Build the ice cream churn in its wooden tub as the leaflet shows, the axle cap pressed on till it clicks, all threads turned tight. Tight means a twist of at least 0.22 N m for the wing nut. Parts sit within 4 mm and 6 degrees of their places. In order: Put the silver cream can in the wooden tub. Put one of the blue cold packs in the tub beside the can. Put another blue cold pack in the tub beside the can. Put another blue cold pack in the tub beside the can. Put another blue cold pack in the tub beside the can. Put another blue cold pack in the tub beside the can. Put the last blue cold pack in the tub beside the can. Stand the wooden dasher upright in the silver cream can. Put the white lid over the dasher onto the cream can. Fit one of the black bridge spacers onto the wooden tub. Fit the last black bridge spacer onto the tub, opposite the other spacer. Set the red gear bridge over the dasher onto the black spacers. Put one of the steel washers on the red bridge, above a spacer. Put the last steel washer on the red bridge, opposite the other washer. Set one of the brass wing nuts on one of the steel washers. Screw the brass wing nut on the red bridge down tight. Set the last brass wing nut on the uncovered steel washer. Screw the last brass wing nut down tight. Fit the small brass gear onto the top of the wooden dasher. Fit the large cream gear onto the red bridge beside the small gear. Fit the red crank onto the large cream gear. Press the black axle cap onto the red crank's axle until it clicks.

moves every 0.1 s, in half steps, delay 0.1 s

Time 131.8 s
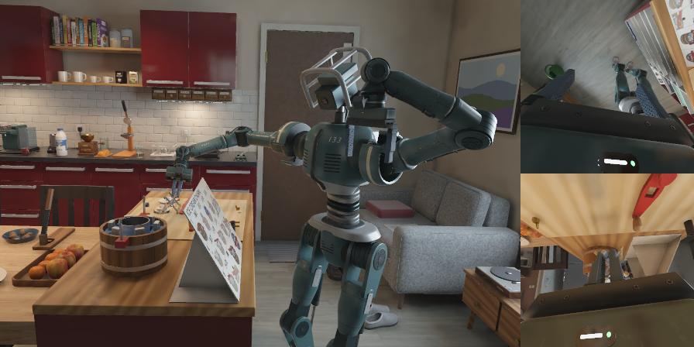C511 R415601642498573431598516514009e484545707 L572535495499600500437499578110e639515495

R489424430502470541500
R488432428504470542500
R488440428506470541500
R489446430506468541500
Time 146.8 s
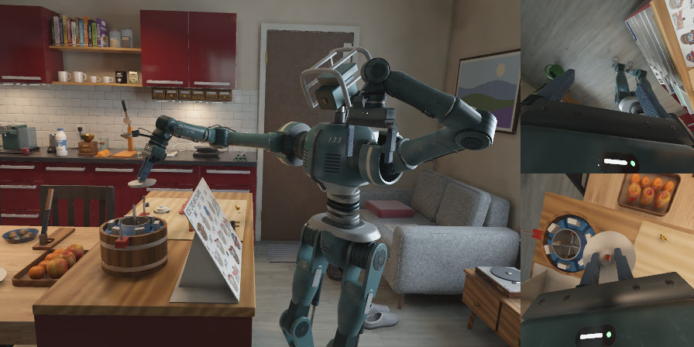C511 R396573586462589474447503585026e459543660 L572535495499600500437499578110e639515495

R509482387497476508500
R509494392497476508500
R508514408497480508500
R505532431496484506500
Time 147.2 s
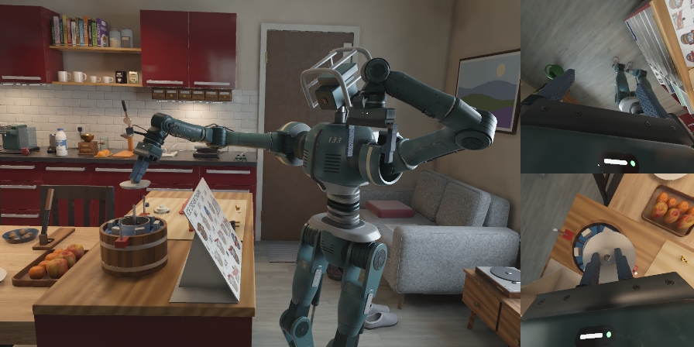C511 R398570562464586465432501574026e459541641 L572535495499600500437499578110e639515495

R503536463
R500528487
R501514497
R502504499500498500500
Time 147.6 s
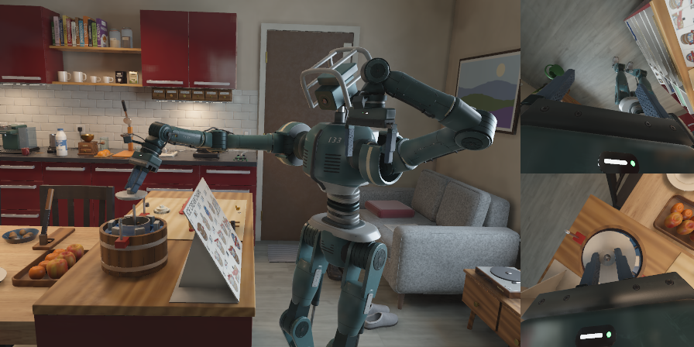C511 R399576552464585461427501569026e459544635 L572535495499600500437499578110e639515495

hold
hold
hold
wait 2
R506514499501500502500e500502509
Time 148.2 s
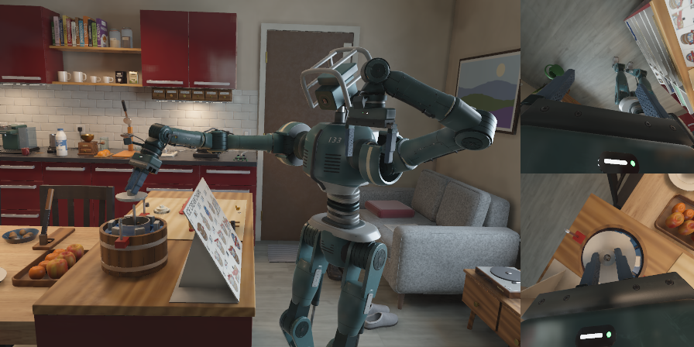C511 R399577552464585461427501568026e459544635 L572535495499600500437499578110e639515495

R511528499e497508512
R508528498e499510507
R502520499
R500518500
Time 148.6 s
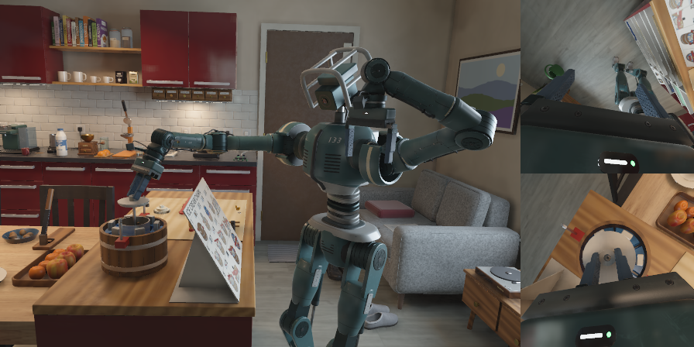C511 R400582551464585461427500568026e459545636 L572535495499600500437499578110e639515495

R501522502
R501532502
R500544500
R500548500
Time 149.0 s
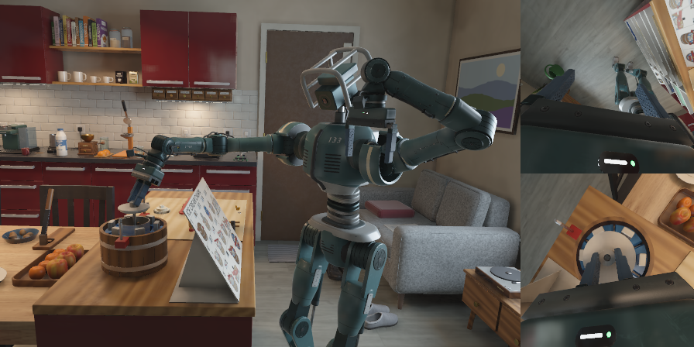C511 R400588552464585461427500568026e459548637 L572535495499600500437499578110e639515495

R500544500
R500532500
R500520500
R500512500
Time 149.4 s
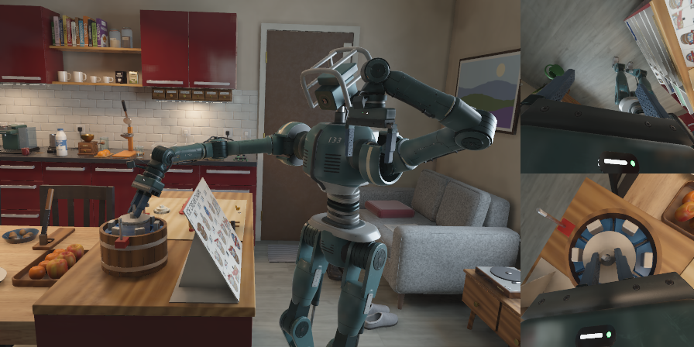C511 R400596551464585461427500568026e459552637 L572535495499600500437499578110e639515495

R500510500
hold
hold
R500502500500500500510
hold
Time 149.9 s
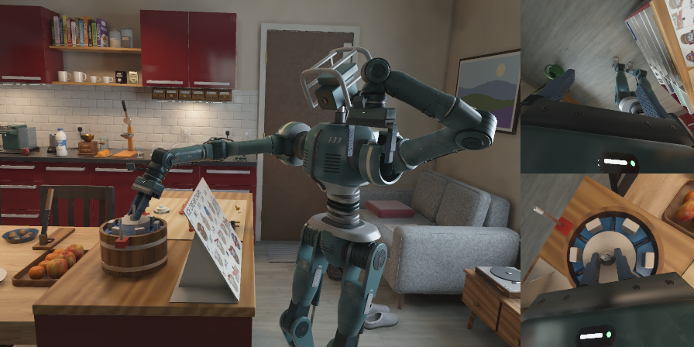C511 R400598551464585461427500568026e459553637 L572535495499600500437499578110e639515495

hold
R500500500
hold
hold
R500476500
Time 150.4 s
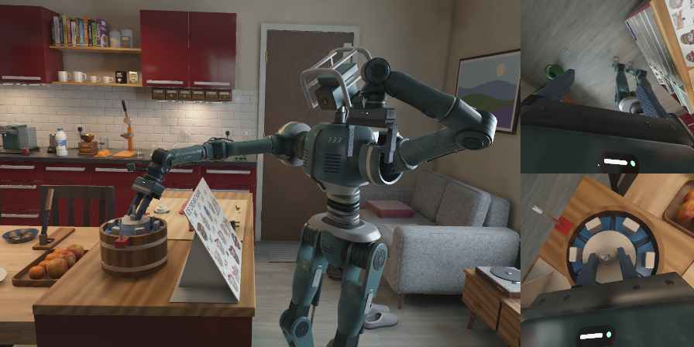C511 R400598551464585461427500568036e459553637 L572535495499600500437499578110e639515495

R500448500
R501420502
R507404506503498501500
R523404520507488501500
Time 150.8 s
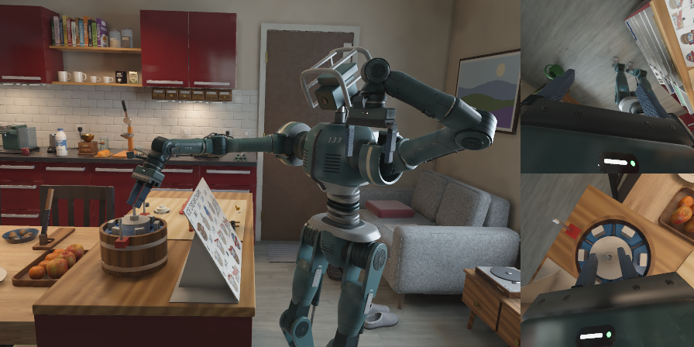C511 R401585552464585461427500568036e459549637 L572535495499600500437499578110e639515495

R544416537513476499500
R562440553517468499500
R576462564520460500500
R581480568520456500500
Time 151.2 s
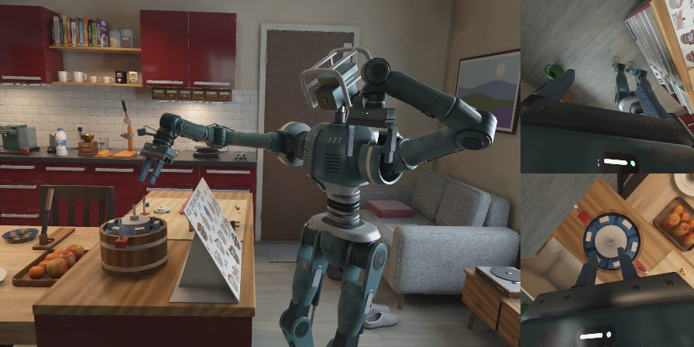C511 R412569561471588464415493552036e458540644 L572535495499600500437499578110e639515495

R583488569519454498500
R584490571518454496500
R585490573515452495500
R586490570514452496500e514494567
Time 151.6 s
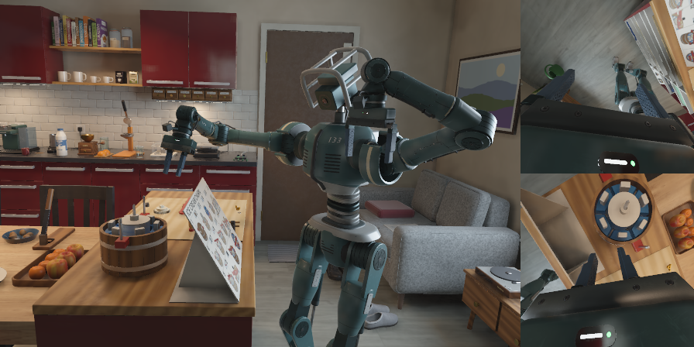C511 R430565576483593468403489520036e459539660 L572535495499600500437499578110e639515495

R586490570514452496500
R587488572513452494500
R587488572510450493500
R587488572507450492500
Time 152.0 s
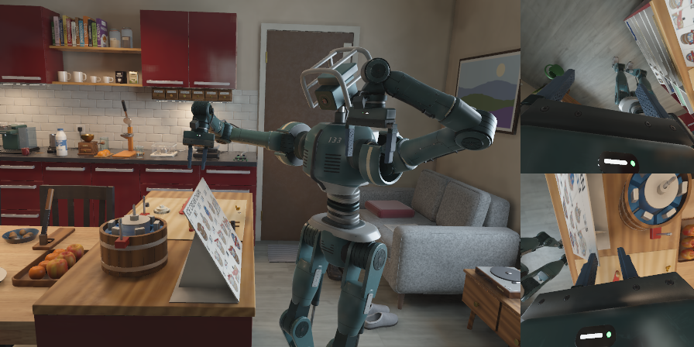C511 R448563591496596472402491483036e462539673 L572535495499600500437499578110e639515495

R584492571506450493500
R583506569504450494500
R580524566503454492500
R566556555503462492500
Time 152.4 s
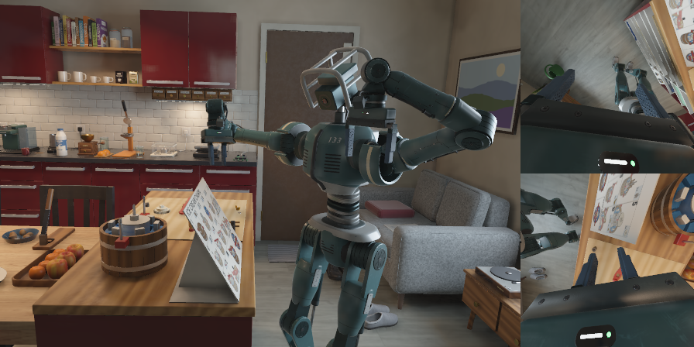C511 R466563607509597476415496448036e468540686 L572535495499600500437499578110e639515495

R550584541501472493500
R535600528500480496500
R525604519499486498500
R518606514499490498500
